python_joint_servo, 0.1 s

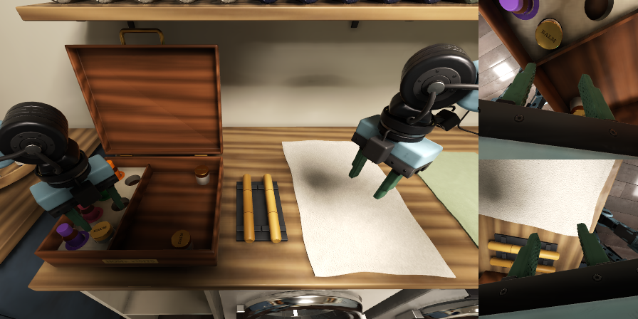R joints 137 53 -112 115 -72 86 -58, 421 -258 197, 0 0 -100, -90 -43 0, 50. L joints 121 64 -102 123 -85 86 -71, 391 291 129, 0 0 -100, 76 -64 1, 59. Torso joints 477. Base. Head 0 42. Camera 147 0 504, 74 0 -67, 0 -100 0
right.servo_j([2.400, 0.927, -1.958, 2.003, -1.263, 1.492, -1.009])
right.gripper.move(0.050)
left.servo_j([2.106, 1.113, -1.789, 2.151, -1.484, 1.508, -1.247])
left.gripper.move(0.059)
torso.move(0.477)
base.move(0.000, 0.000, 0.000)
head.move(0.000, 0.733)

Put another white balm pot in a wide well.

right.servo_j([2.399, 0.927, -1.959, 2.003, -1.264, 1.492, -1.009])
left.servo_j([2.105, 0.988, -1.801, 2.179, -1.480, 1.468, -1.222])
